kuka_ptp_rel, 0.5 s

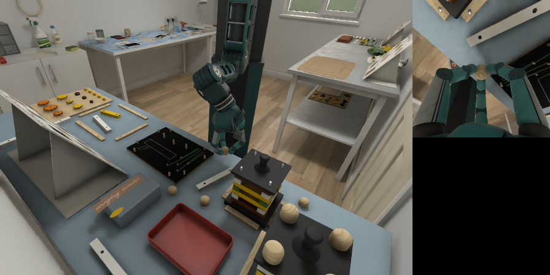R joints 10 -7 108 41 -102 94, 341 25 58, 0 1 -100, -10 -100 -1, 22, tips 0 -19 153, 17 10 152, -17 10 152. Torso joints 798. Base. Camera 899 75 501, -80 -16 -58, -23 97 3

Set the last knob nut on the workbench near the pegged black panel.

PTP_REL {A1 0.39, A2 0.35, A3 -8.21, A4 -0.69, A5 5.39, A6 -5.58}
GRIP(7.0)
